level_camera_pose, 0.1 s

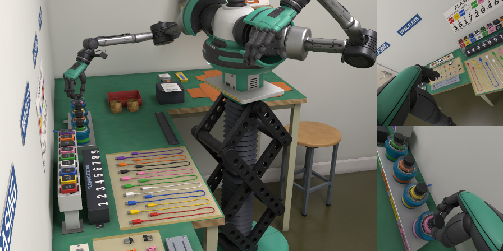R -462 709 1970, 0 100 1, -63 1 -77, 23, tips 15 27 124, 24 64 126, 6 66 125, -10 43 56, -22 42 51. L 206 355 1293, 0 100 0, 88 0 48, 96, tips 15 12 123, 21 -106 124, 4 -106 125, -13 -107 122, -28 -104 102. Base. Camera 1634, 0 39 92, 100 0 0
R384677742500600501437501423023t500500500i500500500m500500500r500500500l500500500 L552589573500600500588500548096t500500500i500500500m500500500r500500500l500500500 B500500500

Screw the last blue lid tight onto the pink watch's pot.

R384677742501600501409501458008t502515496i499492497m500491497
